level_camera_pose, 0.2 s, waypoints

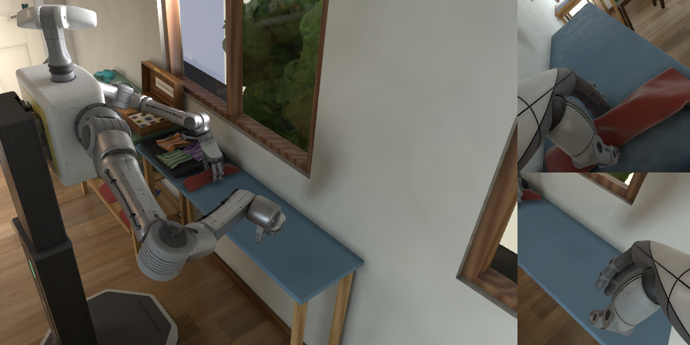R 41 995 1121, -22 97 15, 56 0 83, 30, tips 15 27 134, 26 74 136, 7 74 135, -11 43 71. L -170 1117 1634, 0 100 0, -62 0 79, 55, tips 13 -16 134, 26 -86 136, 7 -87 135, -11 -44 71. Base. Camera 1137, 1 56 83, 100 -3 0
R510749530478597515556500583030t500500500i500500500m500500500r500500500 L457779659500600500438500579055t500500500i500500500m500500500r500500500 B500500500

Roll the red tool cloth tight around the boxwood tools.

R510749530478596515556500583030m499501501 L457779659500600500438500579045t501493500i500505500m500505500
